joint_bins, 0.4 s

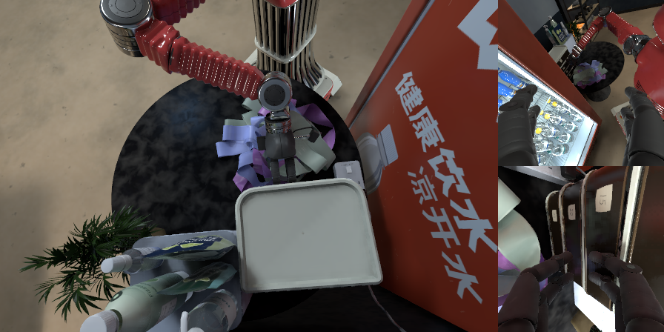R joints 34 103 -38 119 -132 63 -96, 474 -622 908, 50 -50 -71, 50 -50 71, 24, tips 19 -20 147, 18 20 147, -18 20 147, -18 -20 147. L joints 117 37 -47 91 -48 88 -128, 403 66 1338, -4 -82 -57, -89 29 -36, 126, tips 18 74 147, 18 -74 147, -18 -74 147, -18 74 147. Torso joints 328. Camera 548 -728 1557, -26 12 -96, 76 64 -12

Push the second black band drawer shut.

129 133 127 135 132 129 131 49 128 128 128 128 128 128 128 128 128 128 128 128 128 128 128 128 128 128 128 255 128 128 128 128 128 128 128 128 128 128 128 128 128
